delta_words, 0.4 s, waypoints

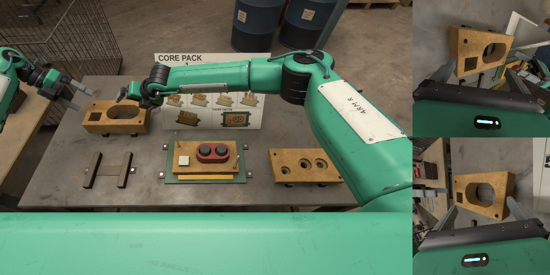R -262 521 486, -64 72 26, 77 60 23, 110. L -463 519 499, 65 76 1, 76 -65 1, 110. Base. Head 0 57. Camera 671, 0 84 54, 100 0 0

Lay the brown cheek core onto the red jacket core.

R left 11 down 36 L right 10 down 36 B500500500 E500500
